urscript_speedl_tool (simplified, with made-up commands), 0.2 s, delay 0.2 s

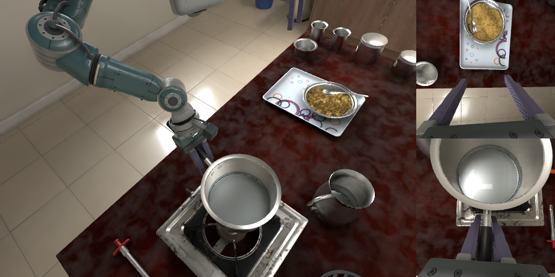R -34 553 302, 27 92 -28, -73 1 -69, 20. L 283 467 841, 5 97 -23, -55 -17 -82, 80. Camera 730, -5 81 59, 100 6 0

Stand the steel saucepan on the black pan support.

right: speedl(in_tool([-0.016, 0.034, 0.056, 0.00, 0.00, 0.00]), a=5)
right: rq_move(255)
left: speedl(in_tool([0.000, 0.000, 0.000, 0.00, 0.00, 0.00]), a=5)
left: rq_move(0)
